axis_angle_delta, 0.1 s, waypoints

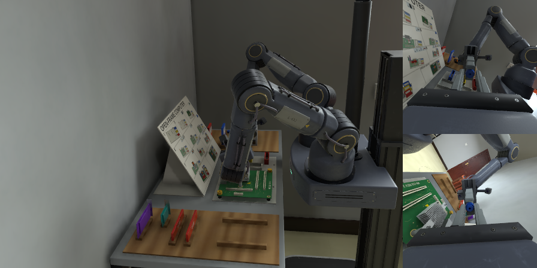R 367 8 150, 2 100 0, 34 -1 94, 20. L 367 33 151, -1 -100 1, -94 1 34, 27. Base. Camera 257 1326 679, 18 -92 -35, -98 -17 -5

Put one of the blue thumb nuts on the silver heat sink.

right gripper: 1.4
left position: 0.0 0.0 0.0; rotation: -0.09 -0.75 0.65 0.1; gripper: 1.5
base: 0.0 0.0 0.0
